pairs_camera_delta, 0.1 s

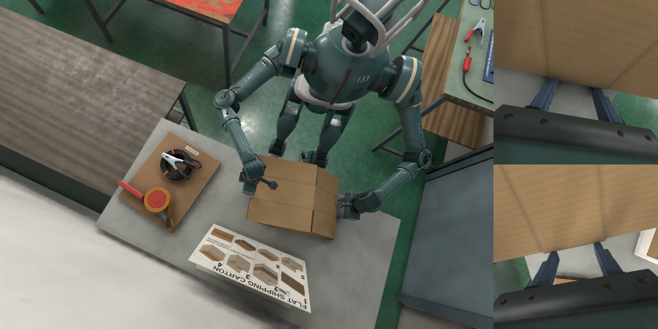R 12 84 1056, -5 32 95, -19 93 -32, 60. L 418 199 1158, -20 28 94, 18 -93 31, 60. Base. Camera 1162, 3 -31 -95

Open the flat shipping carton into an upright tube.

R: position x=+42 y=+1 z=-20 rotation rx=-1.7 ry=+9.2 rz=-3.1 grip=+1 | L: position x=-6 y=-2 z=-1 rotation rx=+2.6 ry=-10.0 rz=+3.9 | base forward=+0 left=+0 turn_left=+0.0
